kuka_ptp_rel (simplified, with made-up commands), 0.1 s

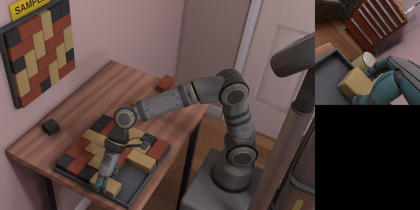R joints -25 12 13 101 34 48 -72, 363 337 35, 4 -1 -100, 0 100 -1, 39, tips 12 14 104, 17 65 105, 4 65 105. Torso joints 358. Base. Camera -24 886 940, 31 -69 -66, -88 -47 7

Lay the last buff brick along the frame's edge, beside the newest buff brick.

GRIP(39.1)
SET_thumb({thumb_x 1.0, thumb_y -1.2, thumb_z 0.0})
SET_index({index_x 0.0, index_y 1.1, index_z -1.0})
SET_middle({middle_x 0.0, middle_y 1.0, middle_z -1.0})
